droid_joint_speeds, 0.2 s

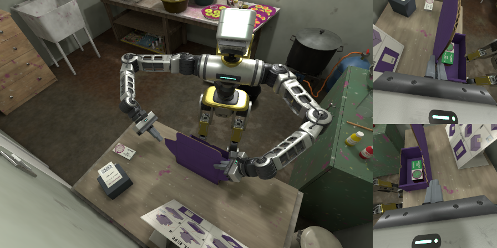R joints 105 80 -107 107 -46 52 -67, 446 -252 221, 30 73 -61, 95 -28 13, 0. L joints 94 31 -97 73 -38 66 -80, 509 28 213, -17 -75 -64, -96 28 -8, 2. Torso joints 436. Base. Camera 866 27 969, -57 -19 -80, -26 96 -5

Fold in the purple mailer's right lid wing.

[-0.21, -0.09, -0.07, 0.28, -0.19, -0.52, 0.04, 0.86, 0.01, 0.28, 0.02, 0.52, -0.17, -0.38, -0.05, 1.00, 0.000, 0.000, 0.000, 0.00]
